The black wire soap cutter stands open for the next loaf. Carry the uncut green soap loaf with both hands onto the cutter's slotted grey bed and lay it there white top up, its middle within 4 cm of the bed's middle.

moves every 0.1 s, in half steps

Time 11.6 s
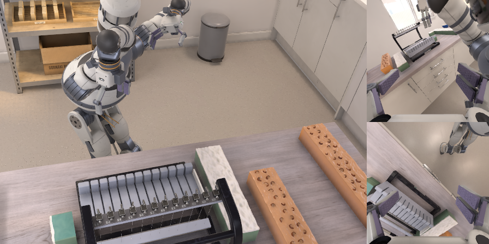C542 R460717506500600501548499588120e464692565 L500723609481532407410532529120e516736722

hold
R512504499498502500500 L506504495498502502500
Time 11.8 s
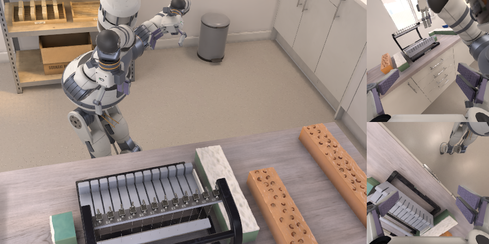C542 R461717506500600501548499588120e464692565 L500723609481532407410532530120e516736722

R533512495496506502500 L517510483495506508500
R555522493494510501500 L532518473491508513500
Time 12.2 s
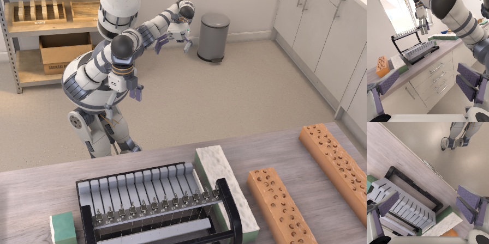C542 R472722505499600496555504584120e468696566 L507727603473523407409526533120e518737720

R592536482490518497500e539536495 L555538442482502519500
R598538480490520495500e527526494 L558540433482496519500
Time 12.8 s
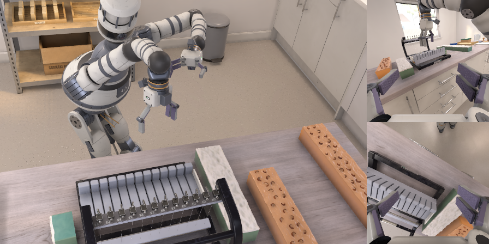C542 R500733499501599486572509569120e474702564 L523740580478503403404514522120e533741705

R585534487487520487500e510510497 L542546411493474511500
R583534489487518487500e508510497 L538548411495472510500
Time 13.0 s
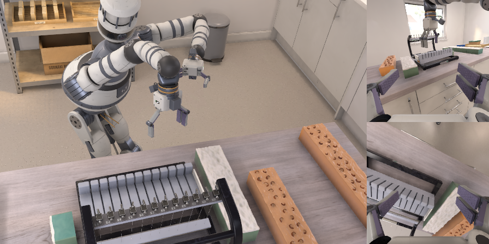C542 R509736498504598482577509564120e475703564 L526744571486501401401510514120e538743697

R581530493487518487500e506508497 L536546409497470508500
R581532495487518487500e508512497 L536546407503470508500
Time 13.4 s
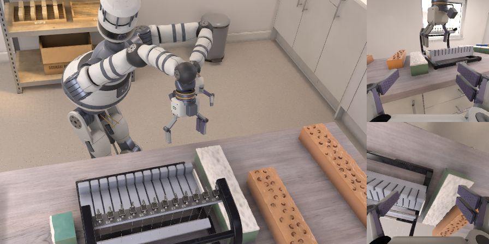C542 R524743497508596473584508553120e478706562 L533754552505503400400505495120e544741677

R572530498487516485500e510514497 L528546404514472505500
R568530500489514485500e512518495 L528546404515474507500
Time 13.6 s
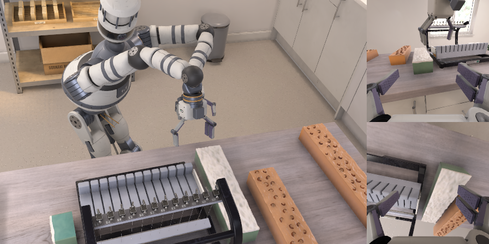C542 R531746497510594468588506547120e479708561 L536758542514507401401503486120e544738665

R564524499489512485500e510516495 L526542404515476507500
R554524501491510487500e508514495 L523540412515480507500
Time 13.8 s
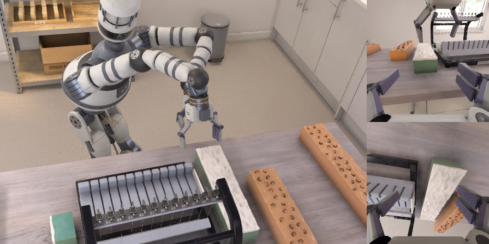C542 R538749497513593465590504543120e480710561 L539763532521513403402501479120e543736653

R546518502491508487500e506508499 L523532420514486505500
R534516501493504489500e506506500 L518526433512490505500
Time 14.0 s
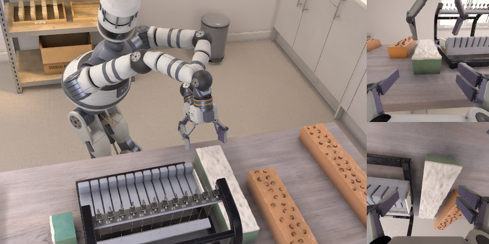C542 R541750497515592462591502541120e481711560 L540766526524517404403501476120e540734644

R526510502495502492500e504502500 L512520447508494505500
R516504501 L507508464506496502500
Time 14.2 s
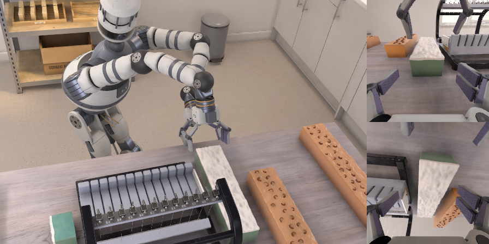C542 R544751497517590460592500540120e481712560 L542768519526520406404500473120e538734638

hold
L500498496500498500500
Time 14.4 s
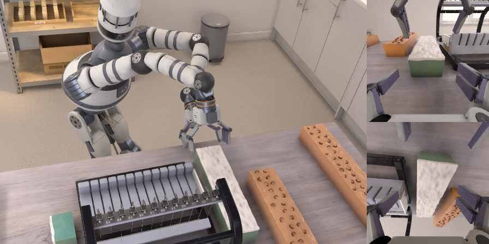C542 R545752497517590460592500540120e481712560 L542769518527521406404500473120e536734635

hold
hold
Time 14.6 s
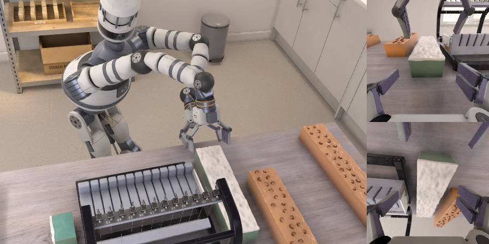C542 R545752497518590460592500540120e481712560 L542768518527521406404500472120e537734635

R502500500 L505506484
L511510469
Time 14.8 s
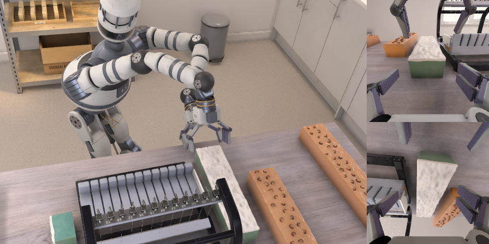C542 R545752497518590460592500540120e481712560 L543769517527521406404500472120e536734634

L516514455
R498500498500502500500 L516512449
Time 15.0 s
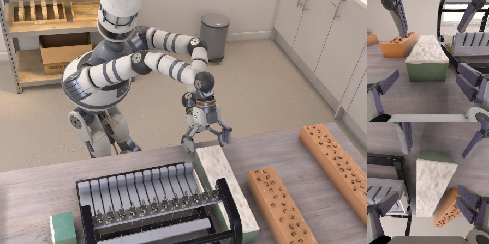C542 R545752497518590460592500540120e481712560 L545770511527521406404500472120e535737631

L514512451
R500500500 L512510457
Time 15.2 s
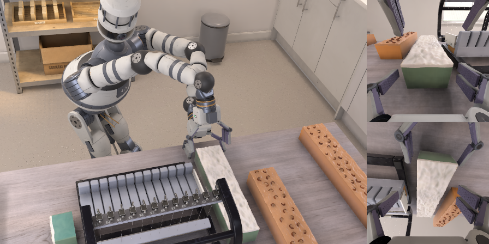C542 R545752497517590460592500540120e481712560 L546772506527521406404500472120e532739626

L511510465
L508506473
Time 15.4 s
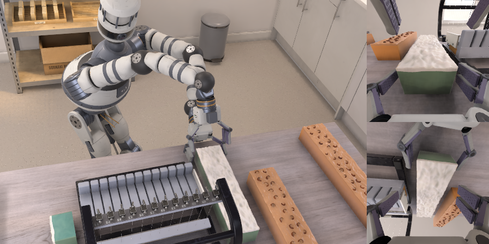C542 R545752497517590460592500540120e481712560 L547772504527521406404500472120e530741623

L505504484
hold
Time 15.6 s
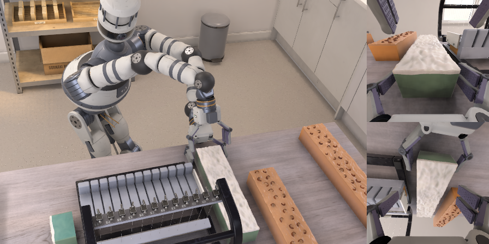C542 R545752497517590460592500540120e481712560 L547773502527521406404500472120e529742621

hold
L500498500500500500460
L500500500500500500460
L500500500500500500460
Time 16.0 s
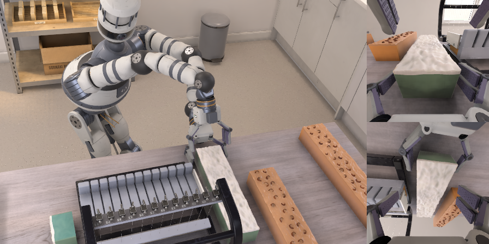C542 R545752497517590460592500540120e481712560 L547773502527521406404500472120e529742621

hold
hold
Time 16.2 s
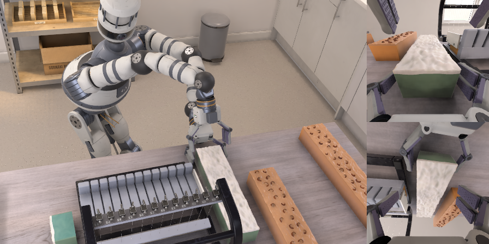C542 R545752497517590460592500540120e481712560 L547773502527521406404500472110e529742621

L500500500500500500460
L498500500500500500460
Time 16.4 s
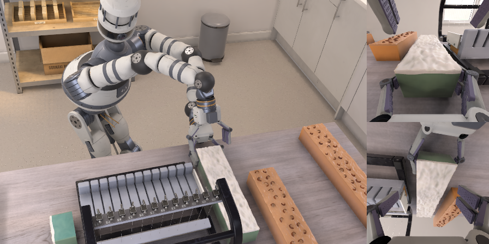C542 R545752497517590460592500540120e481712560 L548773502527521406404500472092e529742621

L498500500500500500490
L498500500500500500490
L498500500500500500490
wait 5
L497496512
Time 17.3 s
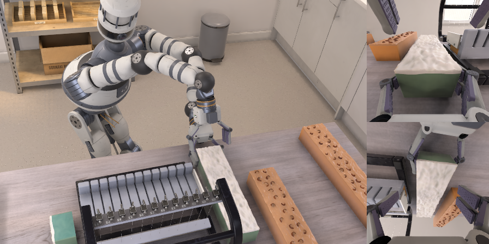C542 R545752497517590460592500540120e481712560 L548773502527521406404500472092e529742621

L494492524
L491490539
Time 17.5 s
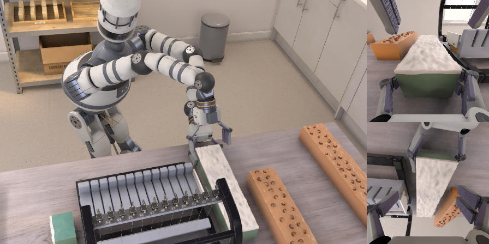C542 R545752497517590460592500540120e481712560 L547773504528521406404500472093e531741623

L490488547500500500500
L483488555500498500500
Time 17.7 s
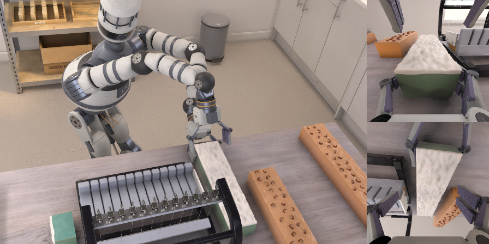C542 R545752497517590460592500540120e481712560 L546773509528521406404500471093e533740627

L475488558500496500500
L465490557500494500500
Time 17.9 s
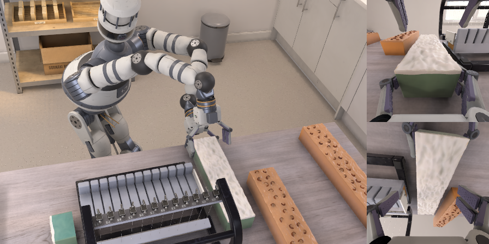C542 R545752497517590460592500540120e481712560 L543772515530522407405500469093e535737631

L462490551498492500500
L460494541498492500500e503482514
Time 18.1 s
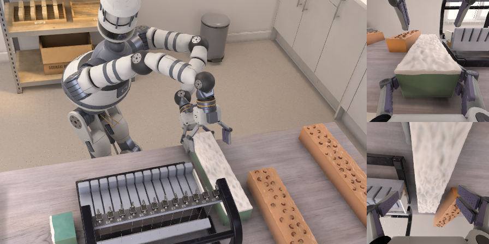C542 R545752497517590460592500540120e481712560 L539773520534522409406500465093e536735634

L463496531498494500500
L470498522498496500500
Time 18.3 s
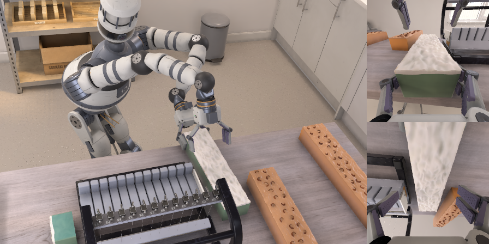C542 R545752497517590460592500540120e481712560 L536773524537522410408500462093e536734634

L477500516498496500500
L485500511
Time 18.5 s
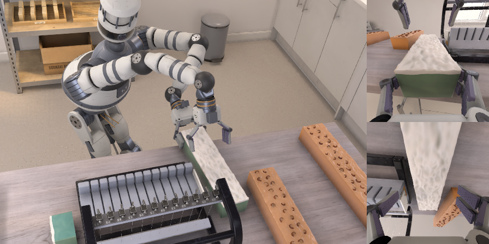C542 R545752497517590460592500540120e481712560 L533773526539522411408500460093e536733634

hold
hold
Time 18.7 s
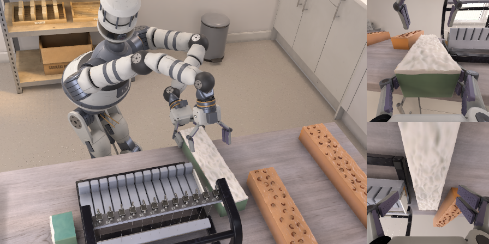C542 R545752497517590460592500540120e481712560 L533773526540521411409500460093e536734634

hold
R503518492
R507540485e503510490 L498500500
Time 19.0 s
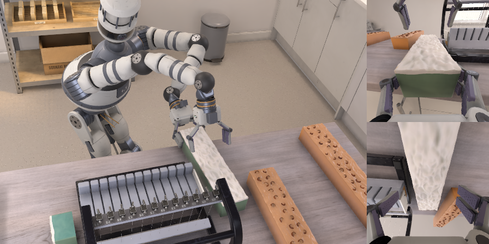C542 R545753497517590460592500540120e482713560 L533773526540521411409500460092e536734634

R512560479e505516482
R514564475e510526481
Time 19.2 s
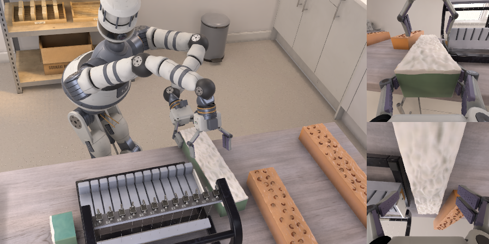C542 R546759494517590460592500539120e482714558 L533773526540521411409500460093e536734634

R514562475
R512554477
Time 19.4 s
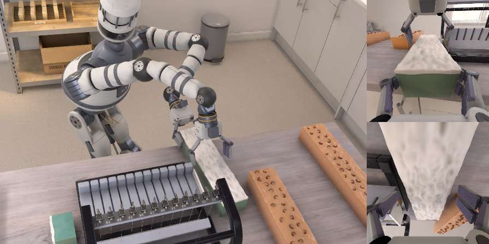C542 R547764493517590460592500539120e484718555 L533773526540521411409500460093e536734634

R510544481
R507534485
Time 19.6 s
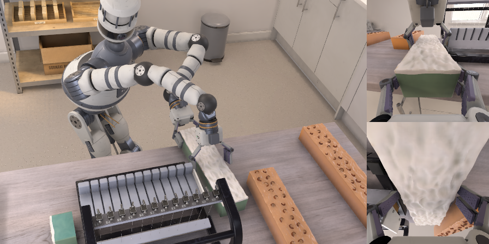C542 R548770490517590460592500539120e485721553 L533773526540521411409500460092e536734634

R505518490
hold
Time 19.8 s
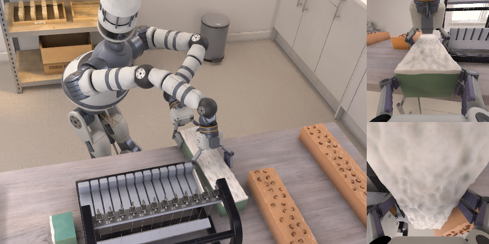C542 R549773489517590460592500539120e485722552 L533773526540521411409500460092e536734634

R500500500
R500500502500498500460
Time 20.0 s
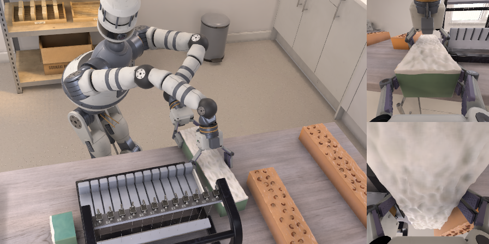C542 R549773489517590460592500539120e485722552 L533773526540521411409500460092e536734634

R500500500500498500460
R500500500498500500460
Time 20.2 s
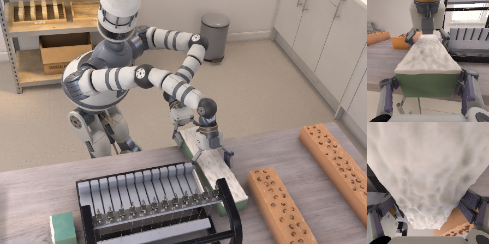C542 R549773489518590460592500540120e485722552 L533773526540521411409500460092e536734634

hold
R500498500500500500460
